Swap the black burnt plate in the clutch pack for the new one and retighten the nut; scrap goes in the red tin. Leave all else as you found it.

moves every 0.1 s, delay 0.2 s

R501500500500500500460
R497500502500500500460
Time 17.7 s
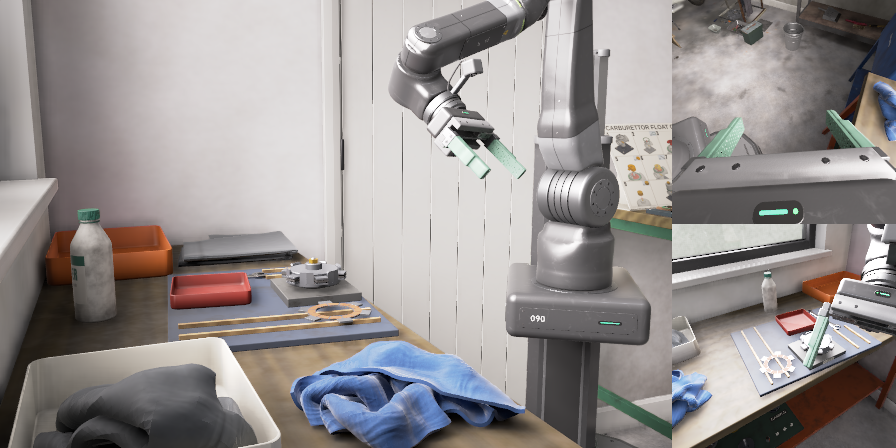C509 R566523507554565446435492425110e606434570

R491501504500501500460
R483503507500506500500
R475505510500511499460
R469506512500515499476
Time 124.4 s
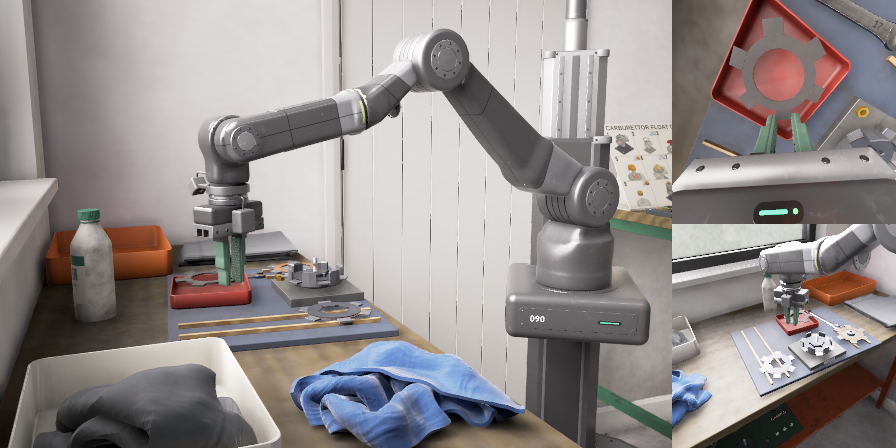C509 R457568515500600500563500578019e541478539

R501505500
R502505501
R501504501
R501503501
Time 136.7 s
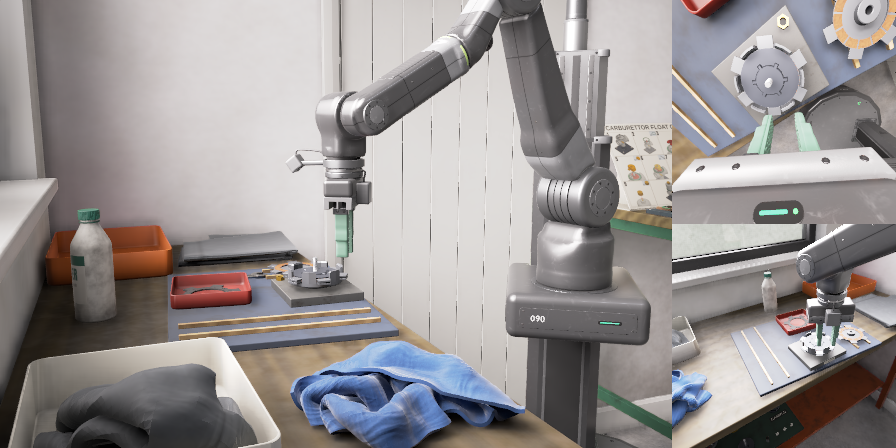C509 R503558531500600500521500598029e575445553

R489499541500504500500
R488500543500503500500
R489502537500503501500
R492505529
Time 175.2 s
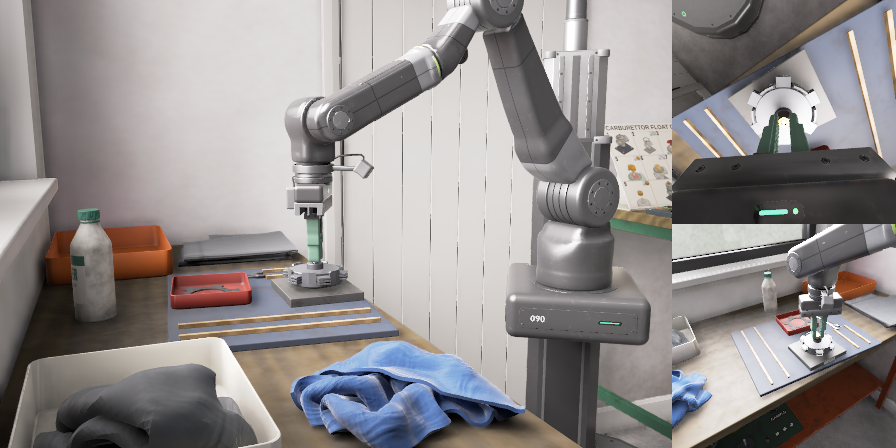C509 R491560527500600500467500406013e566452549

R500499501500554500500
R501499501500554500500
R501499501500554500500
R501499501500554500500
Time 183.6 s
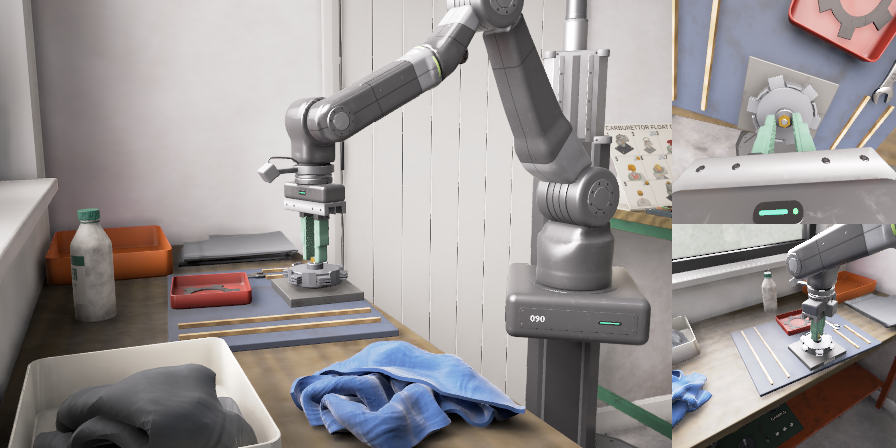C509 R491561527500600500435500576022e566452549

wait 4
R501499500500478500500
R501499500500456500500
R501499501500447500500
R501499501500446500500
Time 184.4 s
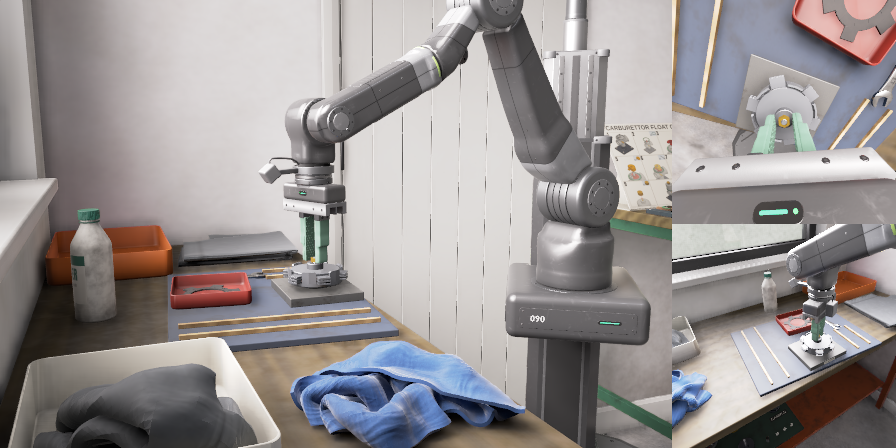C509 R491561527500600500420500560022e566452549

R501499501499446500500
R501499500499446500500
R501499500500446500500
R501499500500446500500
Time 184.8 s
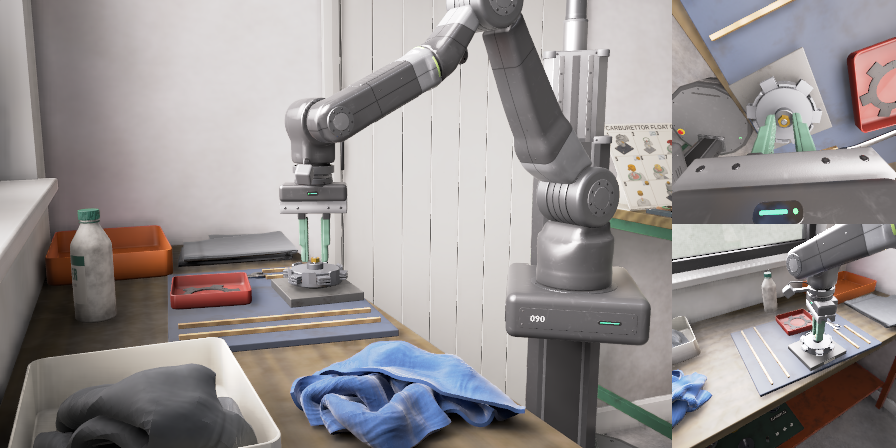C509 R491561527500600499401500484022e566452549

R501499500500446500500
R501499501500447500500
R501499501500447500500
R501499501500446500500
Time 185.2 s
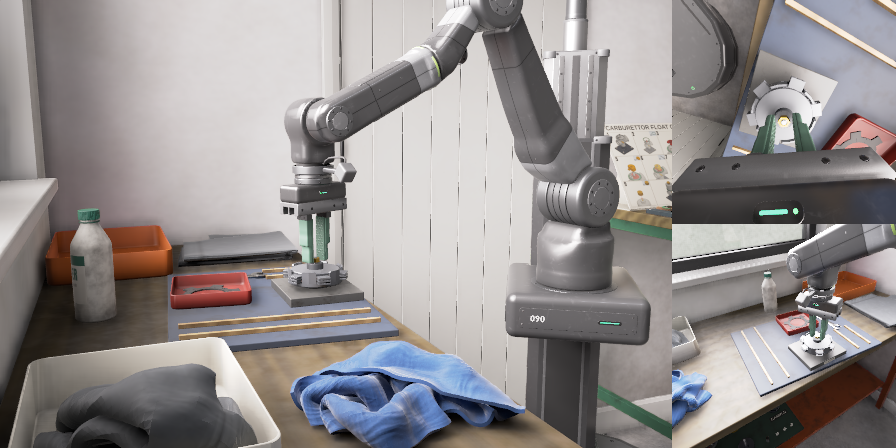C509 R491561527500600500443500418022e566452549

R501499500500446500500
R501499500500446500500
R501499500500446500500
R501500500500446500500
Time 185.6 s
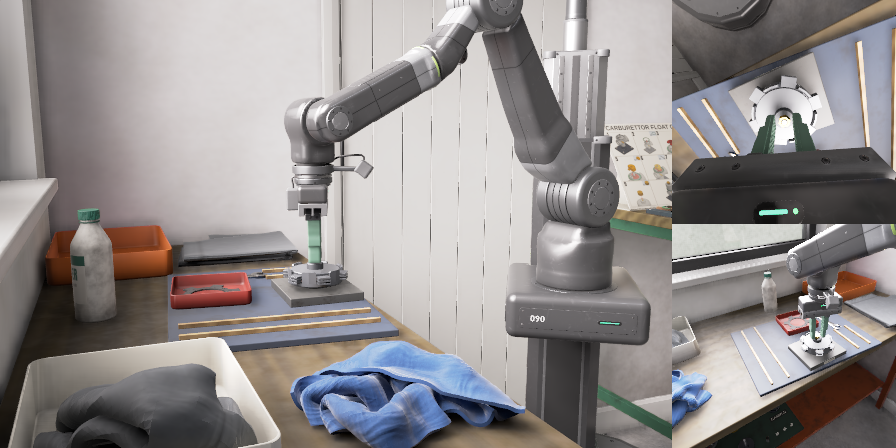C509 R491561527501600500520500402022e566452549

R501500500500446500500
R500499501500446500500
R501499501500447500500
R501499501500447500500
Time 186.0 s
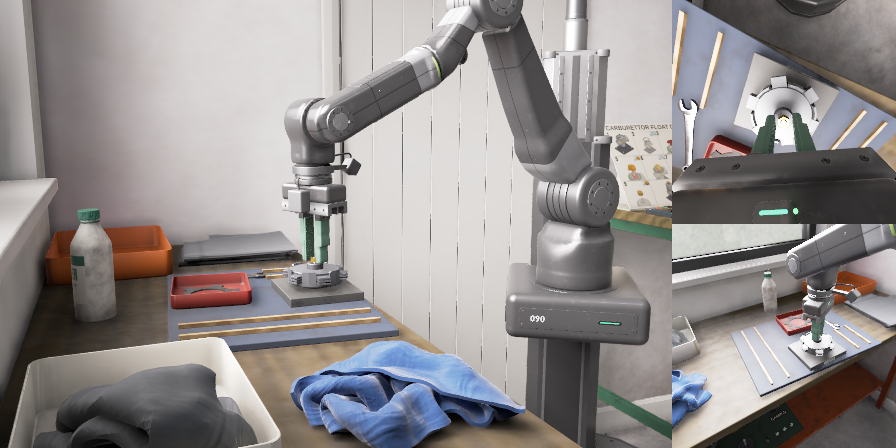C509 R491561527500600501585500447022e565452549

R501499500499446500500
R501499500499446500500
R501499500500446501500
R501499500500446501500
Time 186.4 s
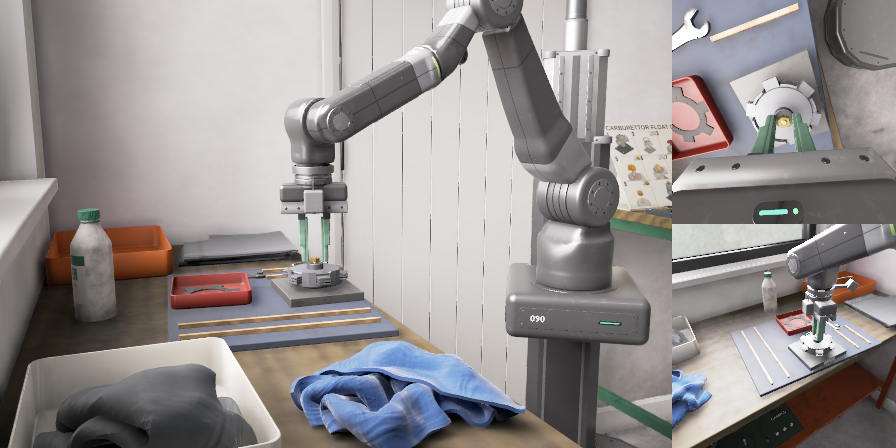C509 R491561527500600500597500524022e566452549

R501499501500446500500
R501499501500450500500
R501499500500469500500
R501499500500489500500
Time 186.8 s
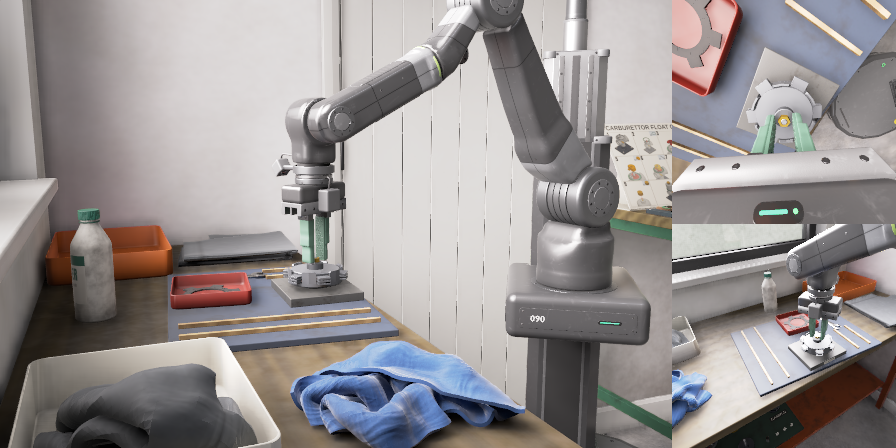C509 R491561527500600500550500586022e566452549

hold
R501499501500500500478
hold
hold
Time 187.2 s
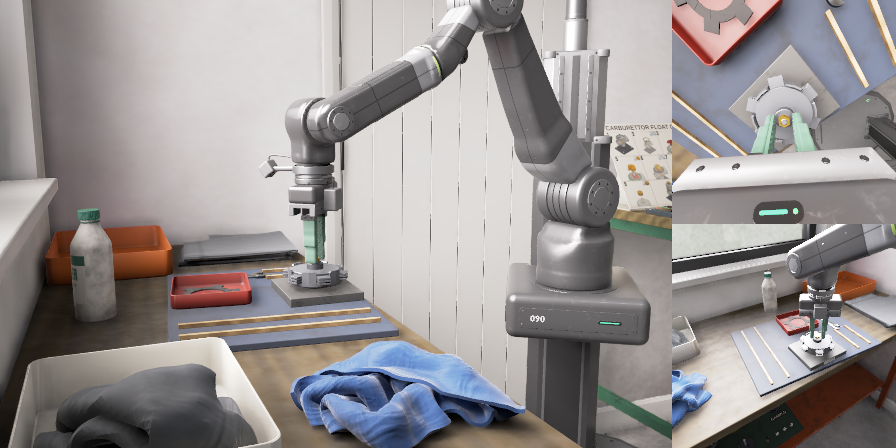C509 R491561527500600500534500594022e566452549

hold
hold
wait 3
R501499500500523500500
R501500500500545500500
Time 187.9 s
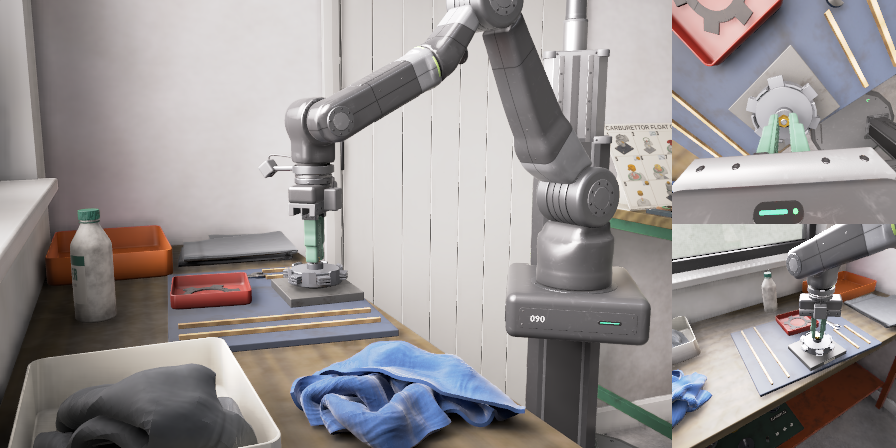C509 R491561527500600500534500594013e566452549

R501500500500553500500
R501500500500553500500
R501500500500553500500
R501500500500554500500
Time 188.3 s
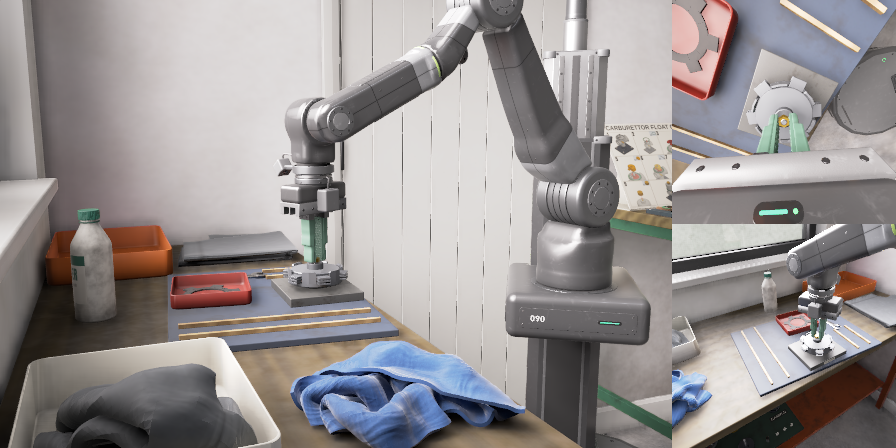C509 R491561527500600500583500556013e566452549

R501500500500554500500
R501500500500554500500
R501500500500554500500
R501500500500554500500
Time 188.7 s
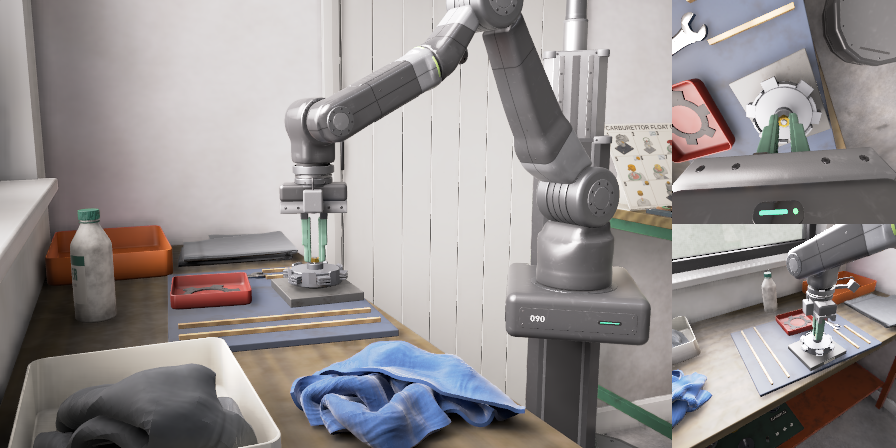C509 R491561527500600500598500480013e566452549

R501500500500553500500
R501500500500553500500
R501500500500554500500
R501499500500554500500
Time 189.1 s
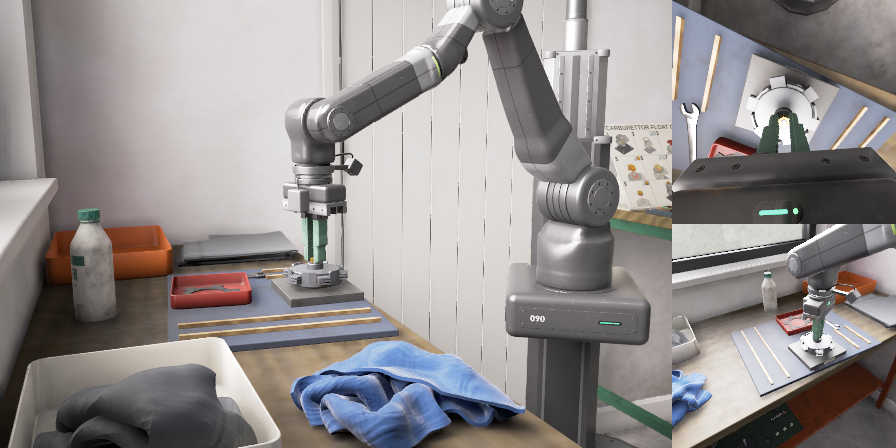C509 R491561527500600500554500416013e566452549

R501499500500554500500
R501499500500554500500
R501500500500554500500
R501500500500554500500
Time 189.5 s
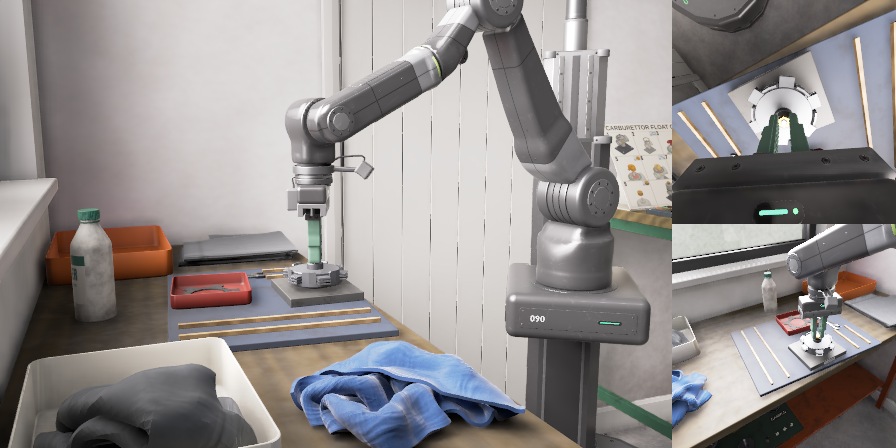C509 R491561527500600500476500403013e566452549

R501500500500553500500
R501500500500553500500
R501500500500554500500
R501500500500554500500
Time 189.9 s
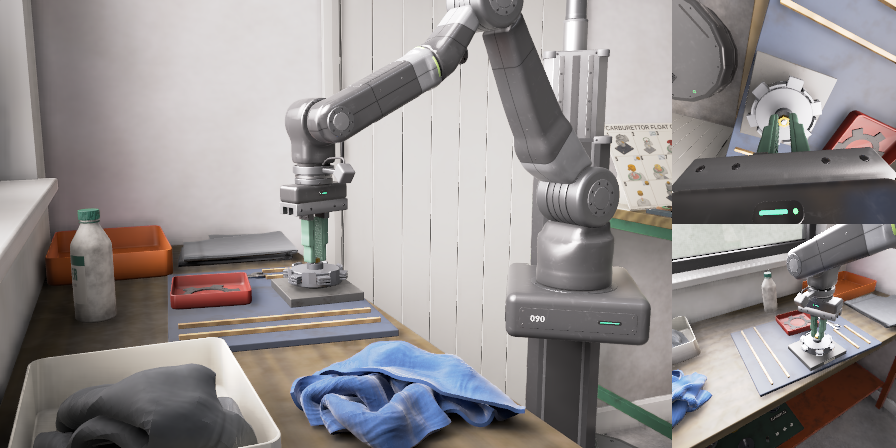C509 R491561527500600500414500450013e566452549

R501500500500554500500
R501499500500554500500
R501499500500554500500
R501499500500550500510
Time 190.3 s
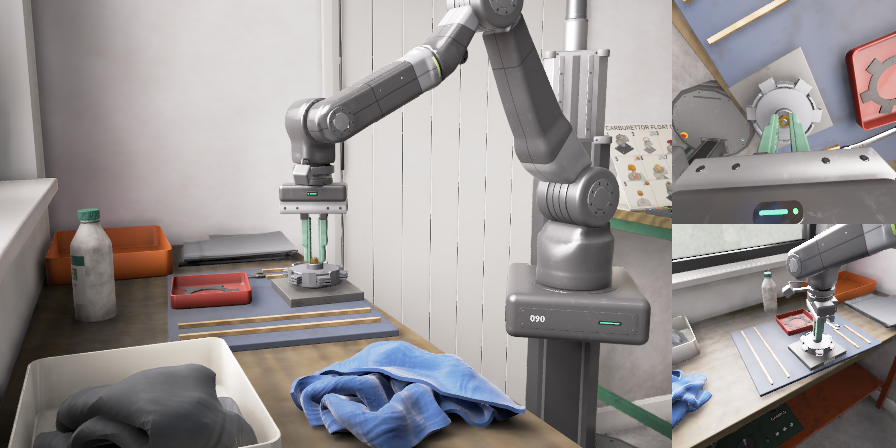C509 R491561527500600500404500528013e566452549

R501499500500531500509
R501499500500511500500
hold
hold
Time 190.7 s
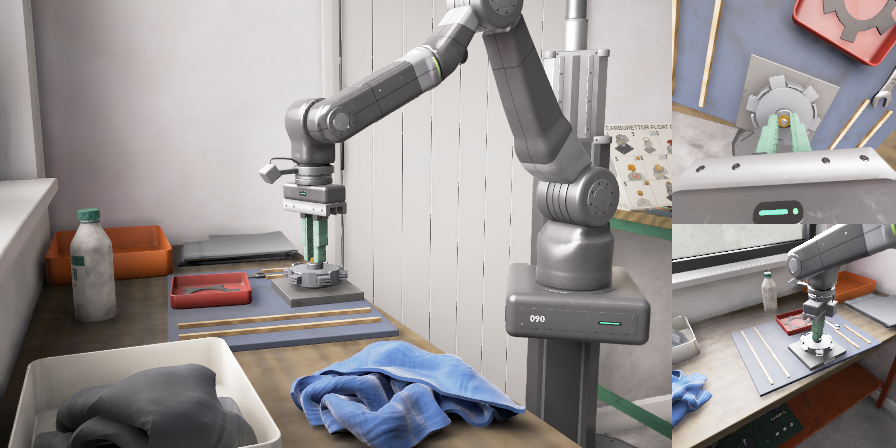C509 R491561527500600500435500576023e566452549

hold
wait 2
R501500501500478500500
R501500501500455500500
R501499501500447500500
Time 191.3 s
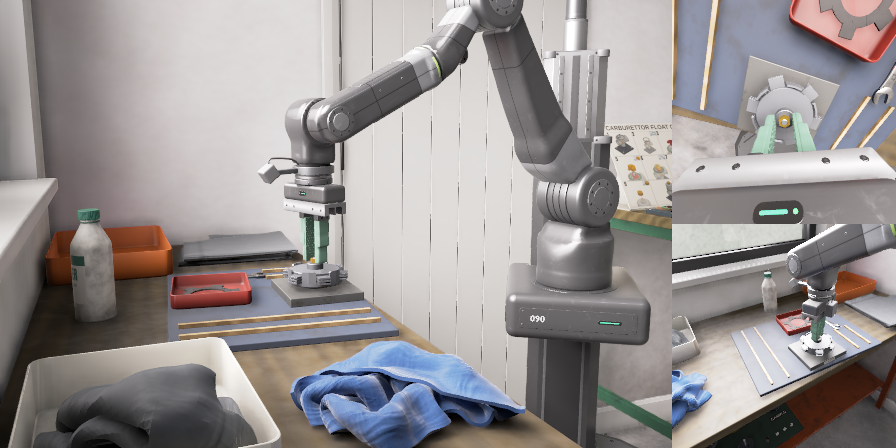C509 R491561527500600500432500573022e566452549

R501499500499447500500
R501499500499446500500
R501499500500446500500
R501499501500446500500
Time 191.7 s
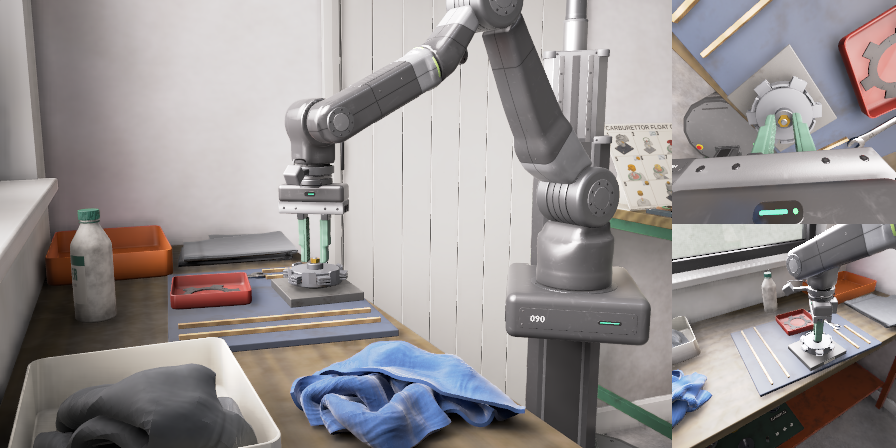C509 R491561527500600499400500504022e565452549

R501499501500446500500
R501499501500446500500
R501499500500446500500
R501499500500447500500
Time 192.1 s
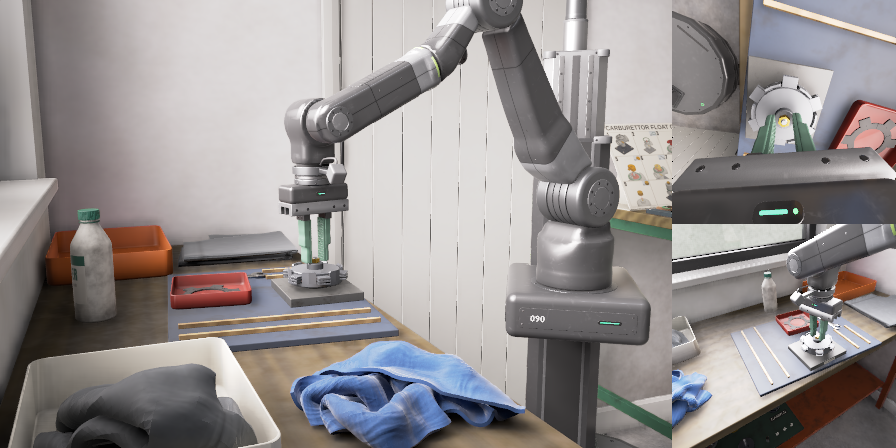C509 R491561527500600500428500430022e565452549

R501499500500447500500
R501499500500446500500
R501499500500446500500
R501500501500446500500
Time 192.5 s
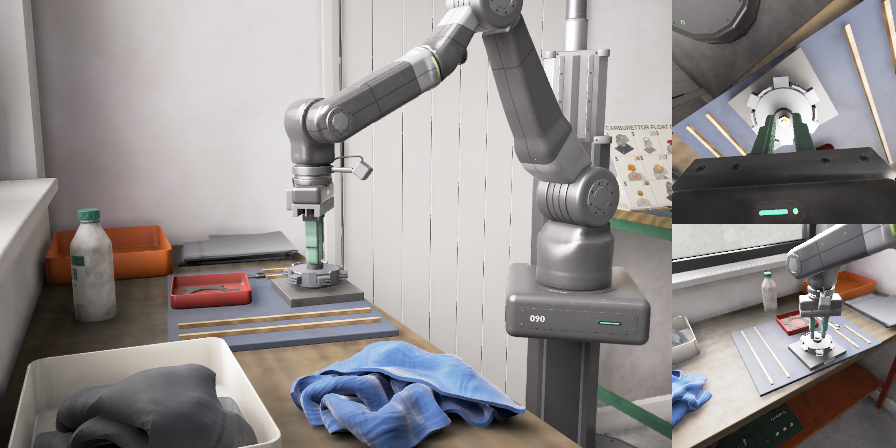C509 R491561527501600500500500400022e565452549

R501500501500446500500
R501499501500446500500
R501499500500446500500
R501499500500446500500
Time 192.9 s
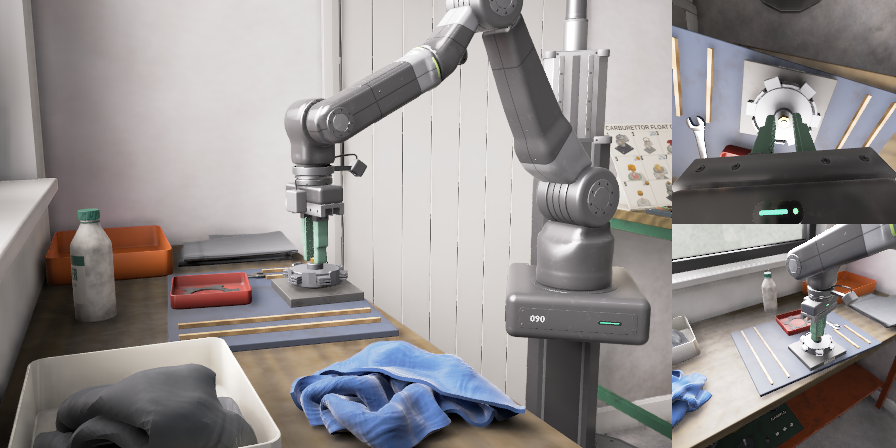C509 R491561527500600501572500431022e565452549

R501499500500447500500
R501499501500447500500
R501499501500446500500
R500499500500446500500
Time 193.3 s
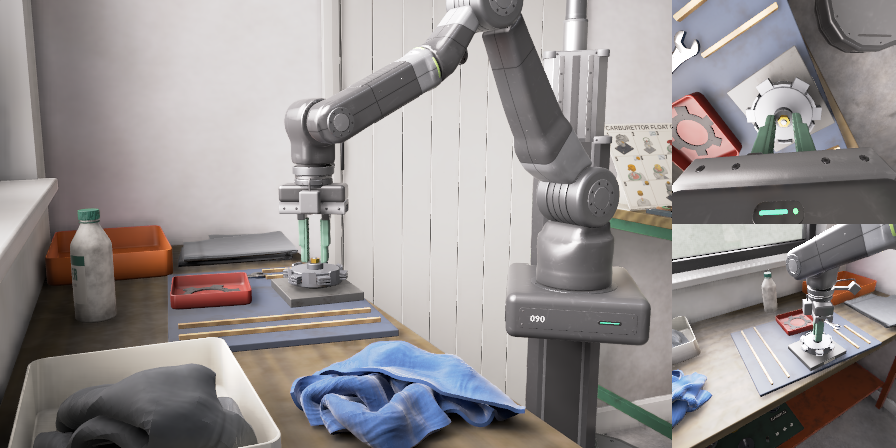C509 R491561527500600501600500504022e566452549

R500499500500446500500
R501499500499446500500
R501499501499450500500
R501499501500469500500
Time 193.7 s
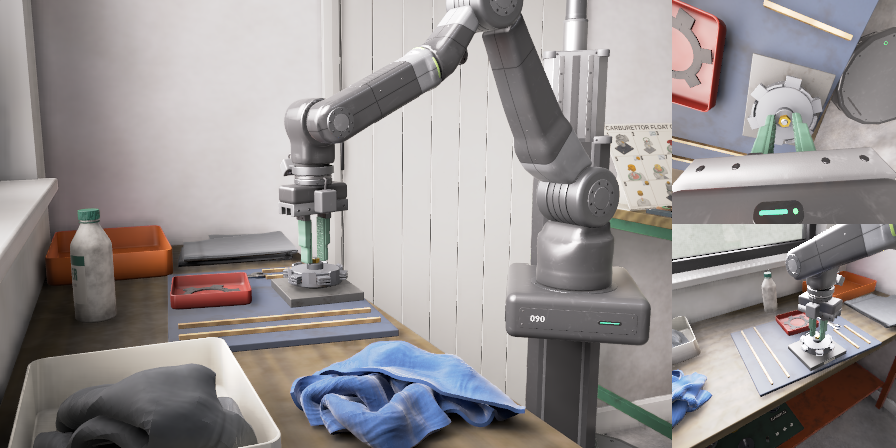C509 R491561527500600501566500575022e566452549

R501500500500489500500
hold
R501499501500500501478
hold
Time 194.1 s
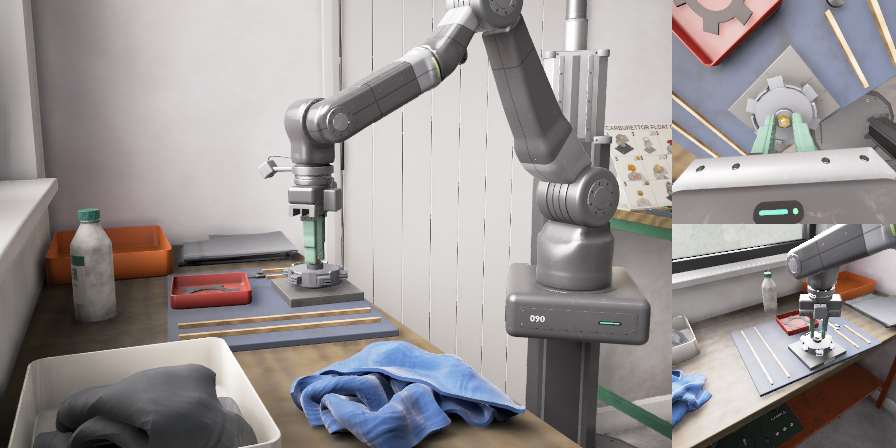C509 R491561527500600500533500594022e565452549

hold
R501499500
hold
hold
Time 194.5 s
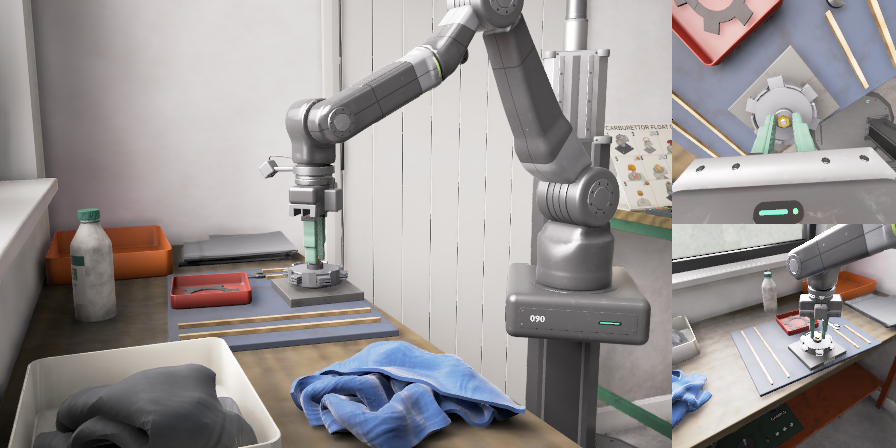C509 R491561527499600500533500594014e566452549

hold
hold
R501499500500522500500
R501499500500545500500
R501500500500553500500
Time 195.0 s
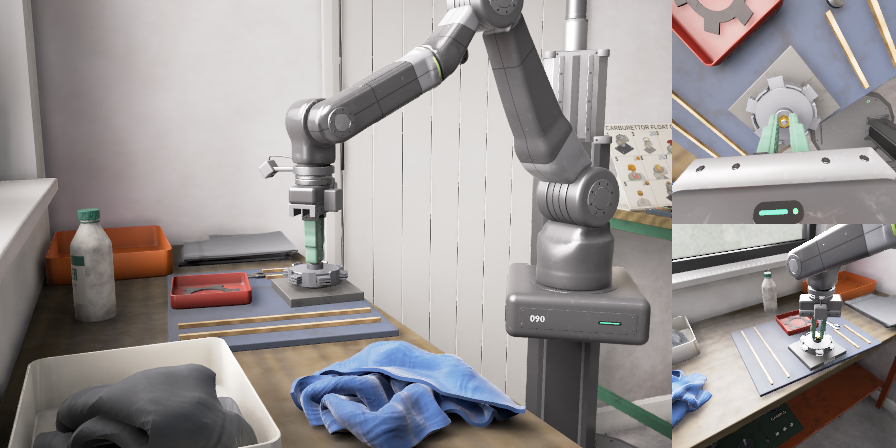C509 R491561527500600500545500589013e566452549

R501500500500553500500
R501500500500554500500
R501500500500554500500
R501500500500554500500
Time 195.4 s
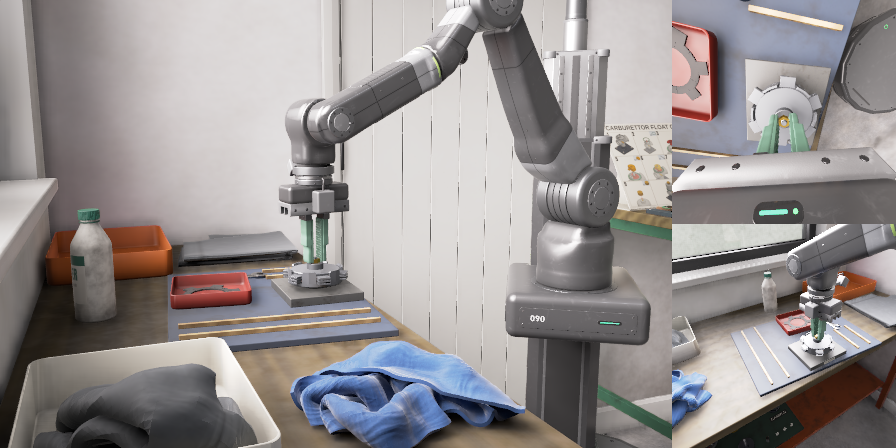C509 R491561527500600501595500530013e566452549

R501500500500554500500
R501500500500554500500
R501500500500554500500
R501500500500553500500
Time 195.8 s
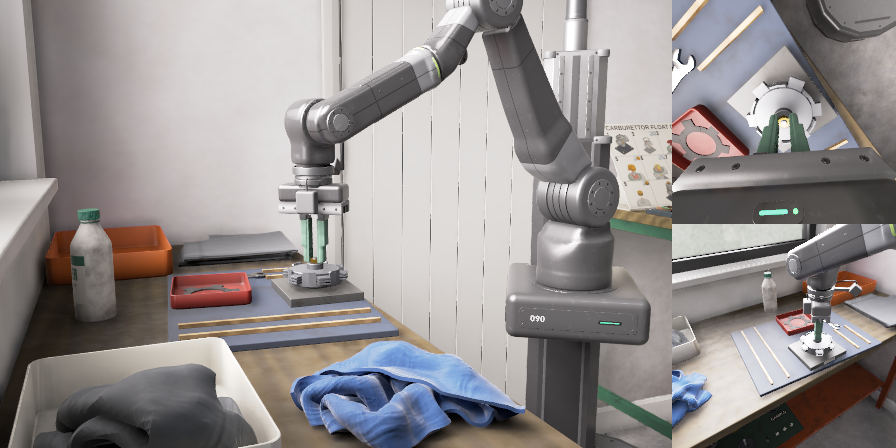C509 R491561527500600500588500452013e565452549

R501501500500553500500
R501501500500554500500
R500501500500554500500
R500501500500554500500
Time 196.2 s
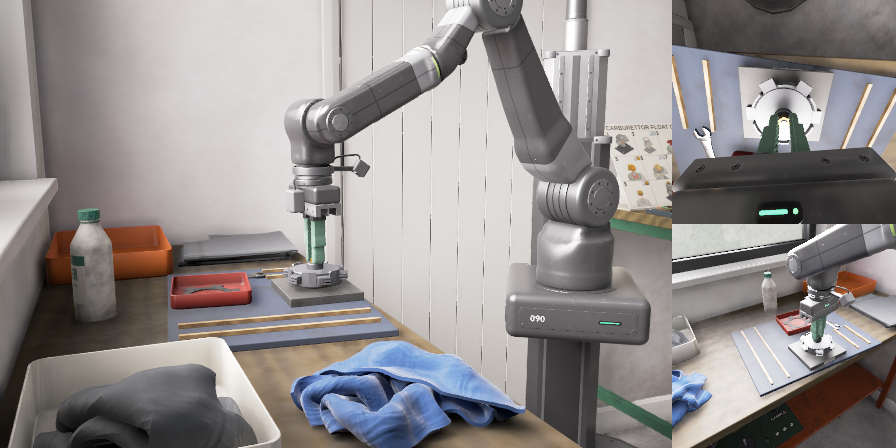C509 R491561527501600500526500404013e565452549

R500501500500554500500
R500501500500554500500
R500501500500554500500
R501501500501554500500
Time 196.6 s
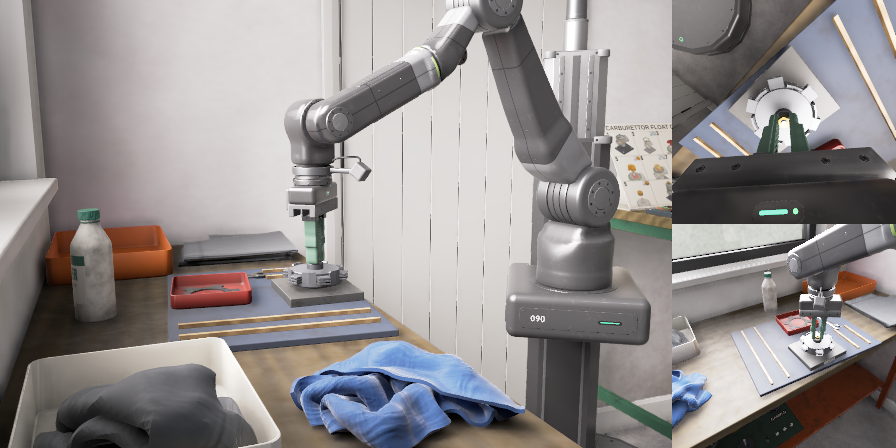C509 R491561527501600499449500414013e565452549

R501501501501554500500
R501502501500554500500
R501502501500554500500
R501502501500554500500
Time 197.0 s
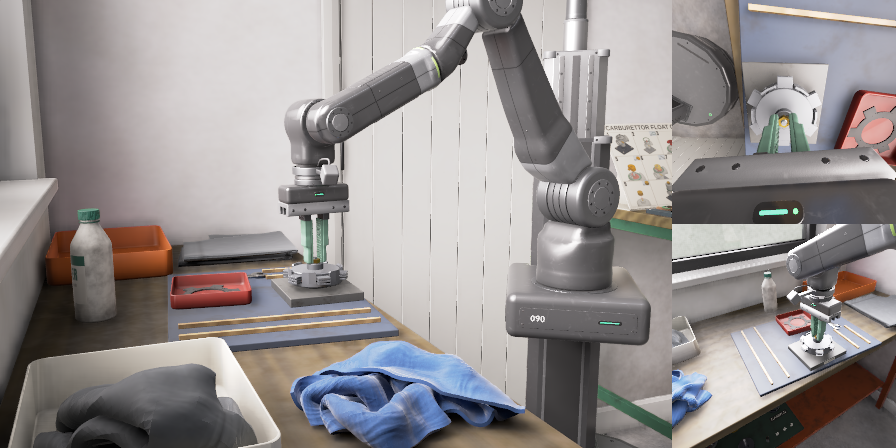C509 R491561527500600499403500477013e565452549

R501502501500552500500
R501502501501539500500
R501502501501525500500
R501502501500515500500
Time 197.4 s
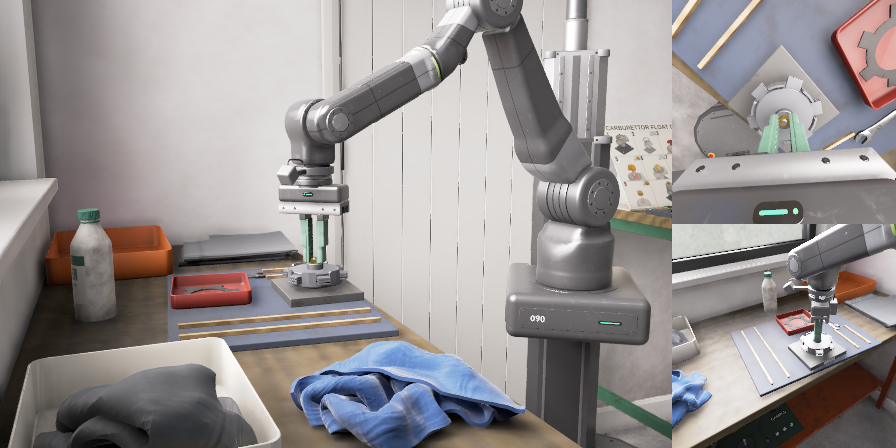C509 R491561527500600499411500546013e565452549

R501502501500509500500
R501502501500507500500
R501502501500506500500
R501502501500506500500
